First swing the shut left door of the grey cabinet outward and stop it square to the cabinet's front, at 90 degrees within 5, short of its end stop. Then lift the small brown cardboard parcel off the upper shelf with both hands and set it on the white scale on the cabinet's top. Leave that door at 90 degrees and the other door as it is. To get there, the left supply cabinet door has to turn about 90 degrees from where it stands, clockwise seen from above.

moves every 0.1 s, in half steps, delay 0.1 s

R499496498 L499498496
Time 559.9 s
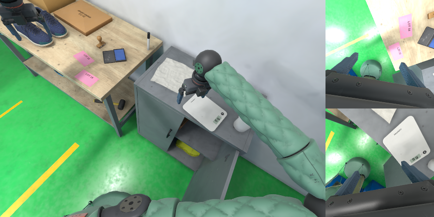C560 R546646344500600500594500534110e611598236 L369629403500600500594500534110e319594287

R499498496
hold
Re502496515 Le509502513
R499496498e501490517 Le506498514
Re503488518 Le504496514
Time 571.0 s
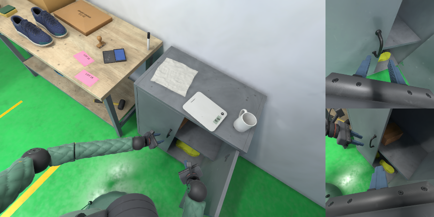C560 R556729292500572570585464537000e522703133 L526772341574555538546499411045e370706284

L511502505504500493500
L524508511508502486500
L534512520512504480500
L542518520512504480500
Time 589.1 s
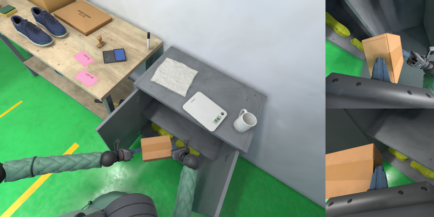C560 R542759324464571561593518533000e527727166 L491760316583541537553422466000e326706269

R509414409501520502500e454460420 L526412445501524498500
R518410420501518504500e472460432 L534406452501520498500
R530402432499514504500e494462446 L546400455500518500500
R539398442499510502500e515464461 L556394462501514498500
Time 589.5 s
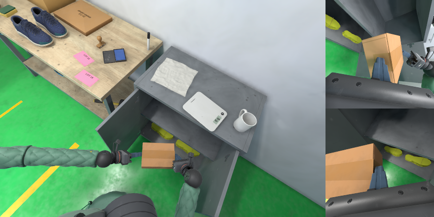C560 R545741302476571567597518516000e516718148 L493742303589540522546422457000e323690283

R546396455501506502500e522480481 L565392469501512498500
R552392465501504502500e539486494 L570392474501508498500
R556392478e568482503 L572392479
R562390486e594474506 L578388482
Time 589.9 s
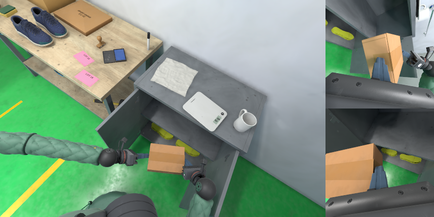C560 R555720292480571568598519509000e520712142 L504722297590541515543422454000e332675297

R566394494e606470513 L583390486
R571394499501496502500e613468519 L586390491501500498500
R569396507501494502500e617466529 L585394495501498498500
R570398511501494502500e616464537 L583396501501496498500
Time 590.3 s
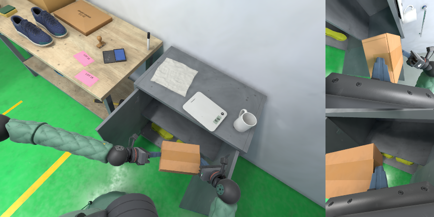C560 R571699290480571568598519509000e539706143 L519701295590541515543422454000e347664308

R567396519502494501500e616462547 L581396506502496499500
R567398527501494502500 L581398517502496499500
R561404540499494502500 L575402528501496498500
R559406554499494502500 L573404542e575428528
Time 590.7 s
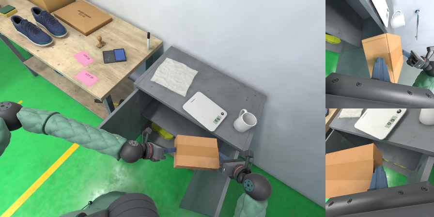C560 R586680294478571567597519512000e562698150 L535681297589541518545423455000e363652316

R551414570502494501500 L566412560501498498500e561418526
R540426586 L555426578501496498500e552416521
R523444596 L538444592e533424516
R509460602 L522462598e526426511
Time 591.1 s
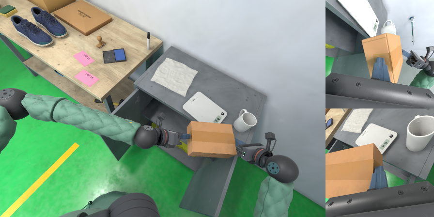C560 R599664308476571567597519515000e585689166 L548665310589541520546422457000e374635321

R496476603 L511476601e516432509
R490488601 L504486597e515438506
R487498592 L501496592503502497500e515442504
R486502585 L501502584
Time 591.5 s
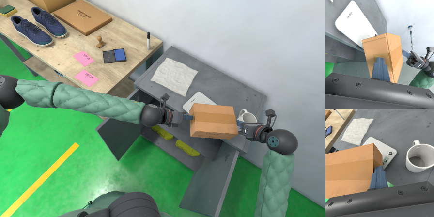C560 R601660329476571567597519515000e598684184 L550661331589541520546422457000e375621323

R488508578 L503510578
R488514571 L503514569
R489520561 L504520559
R489524553 L504524551
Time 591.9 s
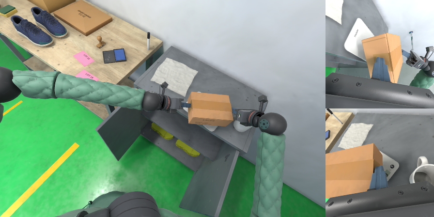C560 R601662345476570567597519515000e604682197 L549664348589541520545422456000e377612323

R492526543 L507528541
R492528535 L508530531
R492530527e506496523 L508530523
R493528519 L508530517
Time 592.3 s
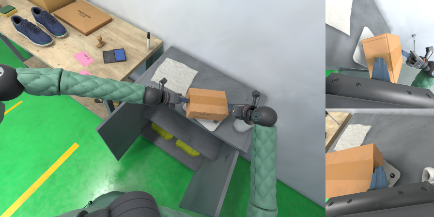C560 R601668354476570567597519515000e606682203 L549669357589540520545422456000e381610323

R495524511 L508524508
R494520507 L508522502
R493514504 L509516498
R493510502 L509512496
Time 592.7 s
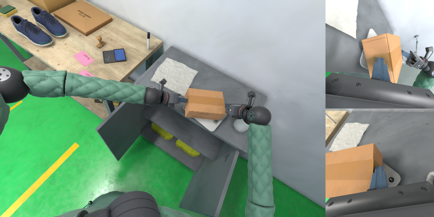C560 R601675358476570567597519515000e605682204 L549676361589540520545422456000e383613323

L507504496
R492500500499498502500
hold
hold
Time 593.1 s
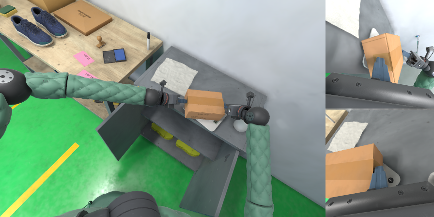C560 R601677359477570567597519515000e605683204 L550678361589540520545422456000e383615323

R501496498 L500496494
R509494496 L491494493
R524488494 L475486493
R534478489 L462476489
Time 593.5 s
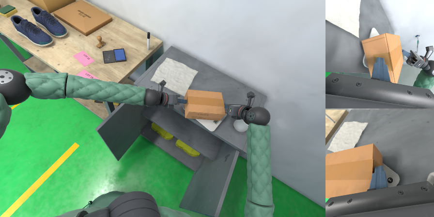C560 R602677359476571567597519515000e605682204 L549679361589540520545422456000e382615323

R533458478 L460458480
R526438468500500500540 L470440467500502500540
R517422455500500500540 L480424455500502500540e488440499
R511414445500500500540e511480491 L487416444500500500540e488442499
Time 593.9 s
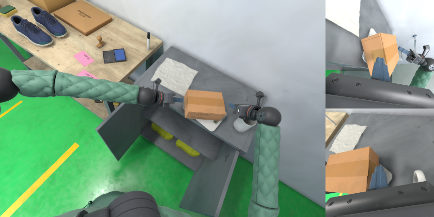C560 R609670355475570567597519515000e606681203 L542671358589540520545422456003e374611323

R508414444500500500540e508476486 L492416442500500500540e490450497
R503412445500500500540e506472487 L494412442500500500540
R500434448500500500540e505488491 L494434448500500500540
R501442461500500500531 L495440459500500500526
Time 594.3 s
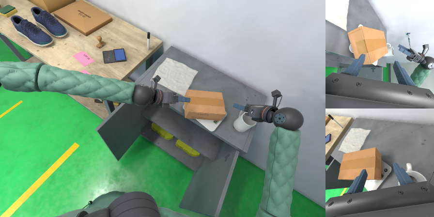C560 R611653344475570567597519515080e607677200 L540654347589540520545422456084e368602322

R502456471 L498458470
R499472481 L500472479
R499484489 L500484485
R498492493 L498492493
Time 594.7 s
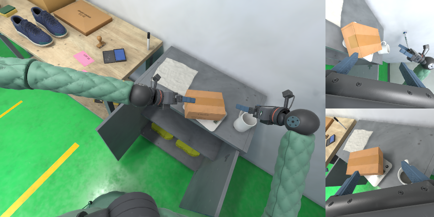C560 R611644338476570567597519515110e608676198 L539645341589541520545422456110e366598322

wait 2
R499496498
hold
L499498496
L497498495
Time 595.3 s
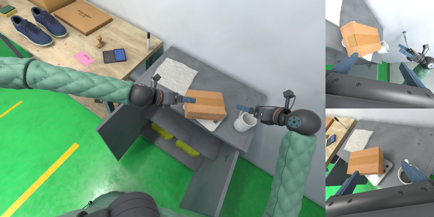C560 R611643337475571567597519515110e608676198 L539644340589540520545422456110e366598322

L497498495
hold
hold
hold
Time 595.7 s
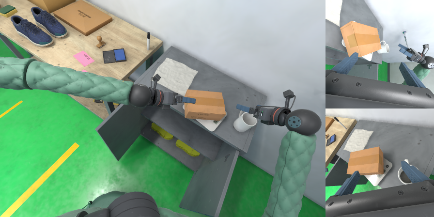C560 R611643338475571567597519515110e608676198 L539645340589540520545422456110e366598322

hold
hold
hold
hold
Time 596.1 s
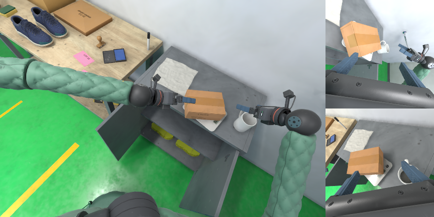C560 R611643338475571567597519515110e608676198 L539645340589540520545422456110e366598322

hold
hold
hold
hold
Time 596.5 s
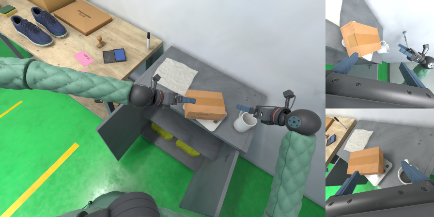C560 R611643338475571567597519515110e608676198 L539645340589540520545422456110e366598322

done
